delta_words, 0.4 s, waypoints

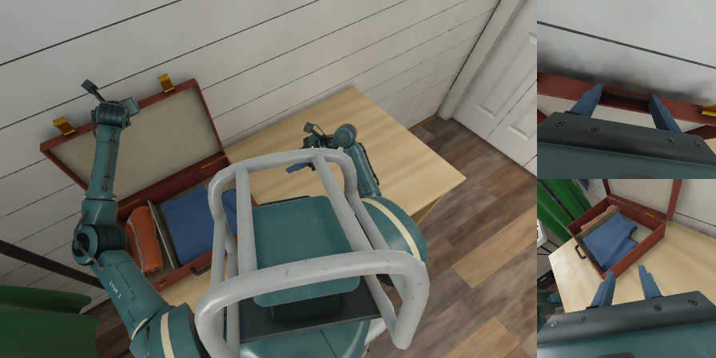R 2 769 551, -82 58 -4, 1 8 100, 40. L -509 559 643, -42 53 73, 87 0 50, 80. Base. Camera 1006, -8 84 54, 100 9 0

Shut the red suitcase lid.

R right 1 near 1 L right 20 up 5 near 30 tipaway 0 close 19 B500500500
